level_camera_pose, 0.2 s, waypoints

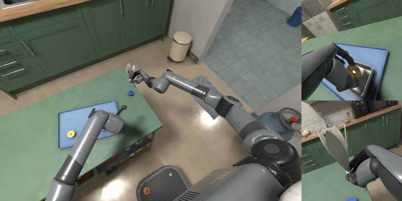R -72 747 563, -82 57 0, -5 -6 100, 6, tips 17 35 123, 25 59 126, 6 57 124, -14 43 57. L -190 763 301, 8 98 19, 91 0 -40, 19, tips 17 -22 123, 26 -70 124, 6 -45 63, -14 -42 57. Base. Camera 834, 6 87 49, 100 -6 0
R482687391418557500495494600006t500500500i500500500m500500500r500500500 L453691325508598519591500460019t500500500i500500500m500500500r500500500 B500500500

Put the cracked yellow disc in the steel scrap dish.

R482687391418557500495494600000t506529488i498480492m500486493 L451692323508598517592500460004t503488498i499512497r500501500
